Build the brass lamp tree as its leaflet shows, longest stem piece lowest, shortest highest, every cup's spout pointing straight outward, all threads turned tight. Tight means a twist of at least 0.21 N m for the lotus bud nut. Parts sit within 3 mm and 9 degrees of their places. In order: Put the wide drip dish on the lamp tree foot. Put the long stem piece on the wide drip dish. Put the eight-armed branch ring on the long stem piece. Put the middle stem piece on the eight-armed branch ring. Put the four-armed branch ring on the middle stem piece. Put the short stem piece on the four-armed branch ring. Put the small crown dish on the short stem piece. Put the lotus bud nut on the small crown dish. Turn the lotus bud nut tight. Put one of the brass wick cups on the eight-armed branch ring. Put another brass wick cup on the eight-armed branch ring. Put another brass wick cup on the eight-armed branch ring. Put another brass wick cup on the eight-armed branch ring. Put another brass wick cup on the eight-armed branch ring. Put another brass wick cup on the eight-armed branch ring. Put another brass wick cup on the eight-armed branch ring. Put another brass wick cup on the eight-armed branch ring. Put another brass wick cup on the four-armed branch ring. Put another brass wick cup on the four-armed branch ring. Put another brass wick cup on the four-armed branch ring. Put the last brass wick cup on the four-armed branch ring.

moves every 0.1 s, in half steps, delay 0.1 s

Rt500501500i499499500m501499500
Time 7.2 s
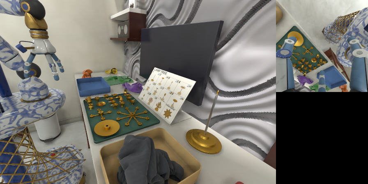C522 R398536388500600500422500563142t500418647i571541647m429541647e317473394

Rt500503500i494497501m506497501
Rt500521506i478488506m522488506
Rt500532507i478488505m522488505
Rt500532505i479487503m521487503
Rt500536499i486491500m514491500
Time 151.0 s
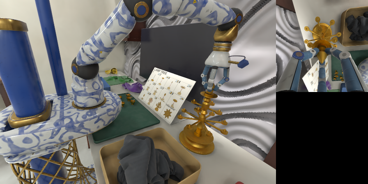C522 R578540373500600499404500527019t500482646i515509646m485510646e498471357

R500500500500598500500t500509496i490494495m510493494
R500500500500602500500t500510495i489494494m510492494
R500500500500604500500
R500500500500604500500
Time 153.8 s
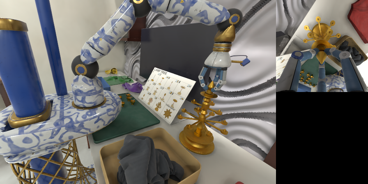C522 R578540373500600500412500452017t500483646i514508645m486508645e499465385

R500498500498564499500
hold
R501500498500504500500t500509496i493494495m506492495
Rt500507497i495496497m504494497
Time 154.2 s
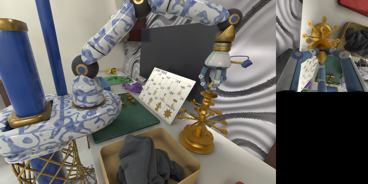C522 R578540373500600500402499479017t500483646i514508645m485508645e499465387

Rt500506498i496497498m503495498
R500500500500498500500t500502499i498499499m502498499
R500500500500494500500t500499500i501500500m501500500
R500500500500492500500t500499500i501500500m499500500
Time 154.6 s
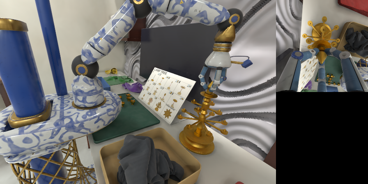C522 R578540373500600500403500477019t500482646i514509645m485508646e499465387

R500500500500486500500t500498500i502500500m499501500
R500500500500454500500t500498500i502501500m498501500
R500500500500418500500t500495500i505503500m495503500
R500500500500402500500t500495500i505503500m495503500
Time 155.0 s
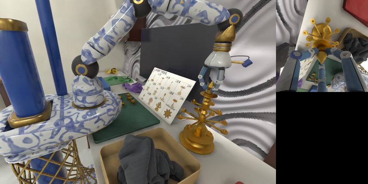C522 R578540373500600500417500444025t500478646i517510646m482510646e499465385

R500500500499398502500i505503501m496503501
R500500500499396502500
R500500500500396500500
R500500500500398500500t500499500m499501500
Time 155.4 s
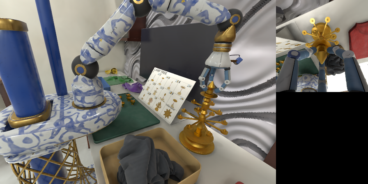C522 R578540373500600499481499402034t500475646i522513646m478512646e498465382

R499500502499398502500
R500500500501396503500
R500500500501396503500
R500500500500398500500e497500475
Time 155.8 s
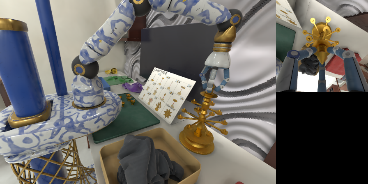C522 R578540373500600499556500417035t500474646i522513646m478513646e498465378

R500500500500398500500
R498498499501396503500
R500500500501398503500i501500500
R500500500500398500500
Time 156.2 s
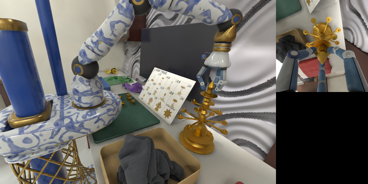C522 R578540373500600500598500482035t500474646i522513646m478513646e498465373

R500500500500398500500
R500500500500396500500
R500500500499398502500
R500500500499398502500
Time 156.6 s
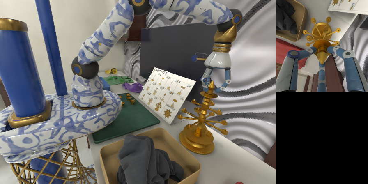C522 R578540373500600499576501564036t500474646i523513646m478513646e498466370

R499500502500398500500
R500500500500396500500e500506474
R500500500499396502500
R500500500499398502500
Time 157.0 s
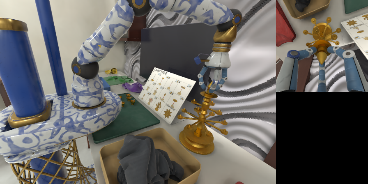C522 R578540373500600499517501599036t500474646i523513646m478513646e498467365

R499500502500398500500
R499500502502398501500
R500500500499398502500
R500500500500396500500
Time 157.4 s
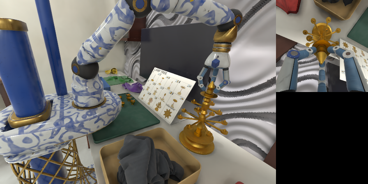C522 R578540373500600499442500582036t500474646i523513646m478513646e498469361

R500500500500398500500
R500500500500398500500e504516476
R500498500500402500500
R500500500500436500500
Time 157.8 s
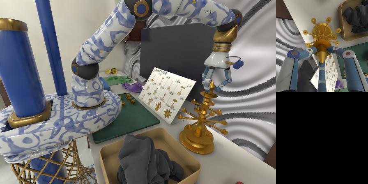C522 R578540373500600499402500518036t500474646i523513646m478513646e499472356

R499500502500476500500
hold
hold
R501498498500504500500t500501500i498499500m501499500
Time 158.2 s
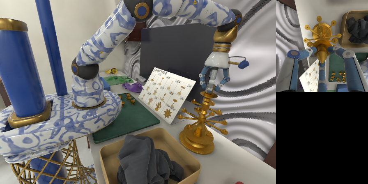C522 R578540373500600499400500508036t500474646i523513646m478513646e499472356

R501498498500506500500t500507500i493497500m506496500
R500498500500508500500t500511500i490494500m510494500
R500498500500516500500t500511500i491495500m510495500
R500500500500550500500t500501499i496498498m504498498
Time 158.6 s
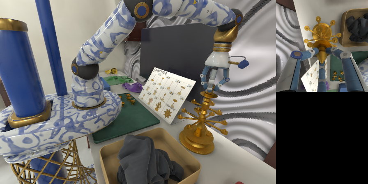C522 R578540373500600499401500515020t500482647i516509647m485509647e499472356

R498500499500586500500t500504496i492495494m507496495
R498502499500600500500t500509494i486493491m511492492
R500500500500602500500t500509496i488495494m510493494
R502500501500604500500i488496495m510492494
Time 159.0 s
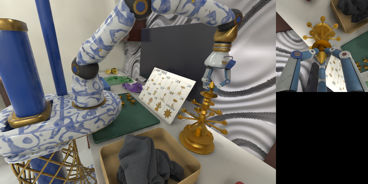C522 R578540373500600500435500576017t500483645i514507645m486509645e498469361

R500500500500604500500
R500500500501602498500i488496494
R501500498498602499500e499492513
R501500498500604500500
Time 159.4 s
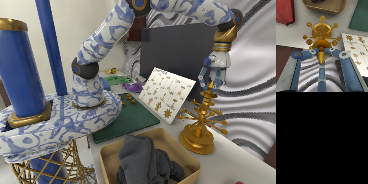C522 R578540373500600499508501600017t500483645i514507645m486509645e498467365

R501500498500604500500
R501500498500602500500
R501500498501602498500
R499500497499604497500
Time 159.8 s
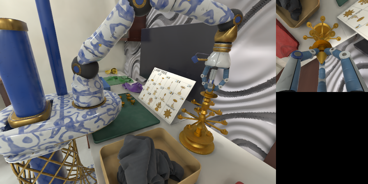C522 R578540373500600500576500564017t500483645i514507645m486509645e498466369

R499500497498604499500i488496494m510491493
R501500498500604500500
R499500497500602500500
R499500497500602500500
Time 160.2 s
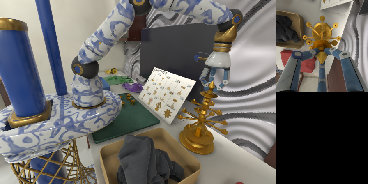C522 R578540373500600500600500491017t500483645i514507645m486509645e498465374

R499500497500604500500e499500513
R499500497499604497500i488497495m509490494
R499500497498602499500
R498500499500602500500
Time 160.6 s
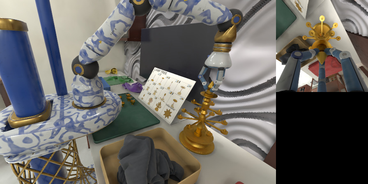C522 R578540373500600500564500423017t500483645i514507645m485508645e498465377

R499500497500602500500
R496500498498604499500
R496500498498604499500
R498500499501602498500
